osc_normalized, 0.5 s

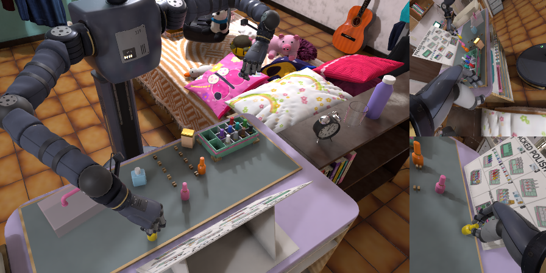R 658 -326 79, 0 -1 -100, 73 68 -1, 6, tips 16 36 124, 24 58 125, 6 56 126, -10 40 61, -21 40 55. L 401 350 161, 0 1 -100, -26 97 1, 24, tips 15 -27 124, 24 -66 125, 6 -66 125, -10 -40 66, -21 -39 60. Base. Camera 1075 -532 831, -53 51 -68, 67 74 3

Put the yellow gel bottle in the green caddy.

[-0.079, 0.179, 0.426, 0.000, 0.000, 0.000, 1.00, 0.000, 0.000, 0.000, 0.000, 0.000, 0.000, 0.000, 0.000, 0.000, 0.001, 0.006, -0.023, -0.005, 0.005, -0.022, 0.000, 0.000, 0.000, 0.000, 0.000, 0.000, 0.50, 0.000, 0.000, 0.000, 0.000, 0.000, 0.000, 0.000, 0.000, 0.000, 0.000, 0.000, 0.000, 0.000, 0.000, 0.000, 0.000, 0.000, 0.000]
